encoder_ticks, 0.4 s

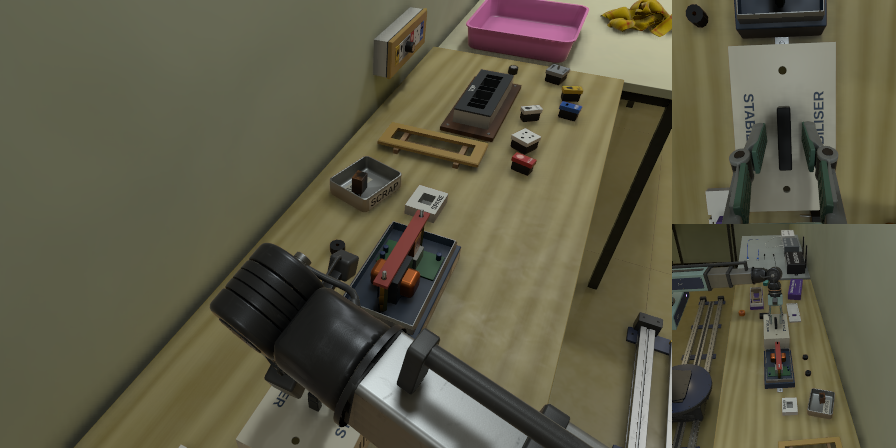R joints 10 97 87 87 -19 -93 -102, 670 -184 102, 0 -33 -94, -100 -1 0, 38. Torso joints 552. Camera 488 101 639, 37 -65 -67, -88 -47 -3
2161,3149,87,87,1829,990,885,38,552

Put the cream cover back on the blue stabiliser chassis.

2161,3144,86,86,1830,995,887,38,552
